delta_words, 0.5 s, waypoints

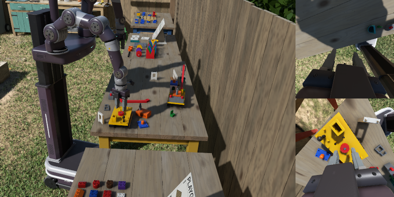R -130 773 1365, -1 100 1, -85 -1 52, 41. L -193 618 2035, 0 100 1, -48 0 -87, 54. Base. Camera 1677, 2 46 89, 100 -4 0

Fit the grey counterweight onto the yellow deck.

R right 0 L left 16 down 42 near 180 tipnear 1 cw 32 B500500500
